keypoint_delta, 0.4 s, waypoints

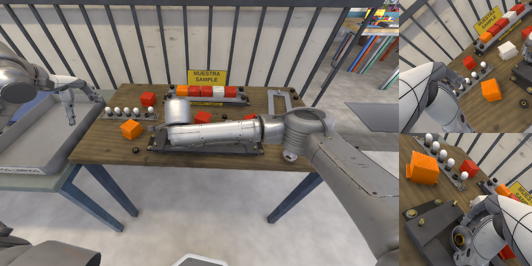R -107 509 470, 2 100 0, -30 1 95, 48, tips 13 17 134, 26 81 135, 7 80 136, -11 47 60. L -377 340 430, 0 100 0, -18 0 -98, 104, tips 9 10 133, 25 -112 135, 7 -113 135, -11 -113 131. Base. Head 11 46. Camera 1408, 0 72 69, 100 0 0

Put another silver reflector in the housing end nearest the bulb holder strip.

R499498500506501484496501514t499492499i500510500m500511499r500498505 L500500500 B500500500
